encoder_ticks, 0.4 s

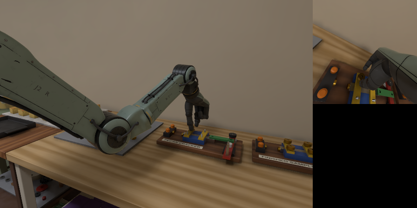R joints 21 40 80 3 -83 -5, 766 -233 70, -1 0 -100, 96 -27 -1, 22, tips 13 26 149, 20 81 150, 8 52 89, -13 48 79. Torso joints 577. Base. Camera -16 -432 362, 87 43 -24, 44 -90 0
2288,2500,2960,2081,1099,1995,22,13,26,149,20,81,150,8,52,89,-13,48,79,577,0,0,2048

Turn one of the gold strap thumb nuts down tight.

2297,2461,3033,2088,1069,1990,14,21,33,148,20,80,150,8,52,90,-13,48,79,577,0,0,2049
